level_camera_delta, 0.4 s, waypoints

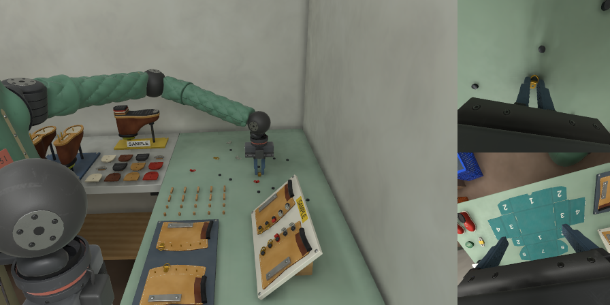R -183 383 271, 0 100 0, 1 0 100, 110. L 93 691 1268, 0 100 0, 100 0 -4, 15. Base. Camera 707, -2 43 90, 100 4 0

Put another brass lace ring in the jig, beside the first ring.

R500500500500500500500 L500502500500500500485 B500500500
